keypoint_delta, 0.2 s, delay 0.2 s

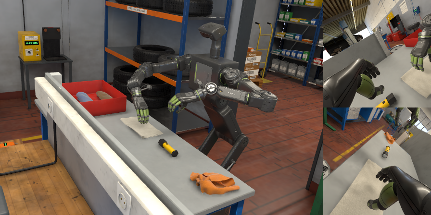R -57 765 1793, 1 100 -1, 51 -1 -86, 69, tips 15 5 124, 21 89 125, 4 89 126, -13 89 122, -28 92 108. L 116 613 1594, -45 89 5, 86 42 27, 32, tips 15 -23 124, 21 -70 125, 4 -70 126, -13 -71 122, -27 -73 109. Base. Camera 1670, 3 36 93, 100 -8 0

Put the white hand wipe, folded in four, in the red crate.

R501528496492499504502501499t500500500i500500500m500500500r500500500l500500500 L500497497505503502497499501t500500500i500500500m500500500r500500500l500500500 B500500500
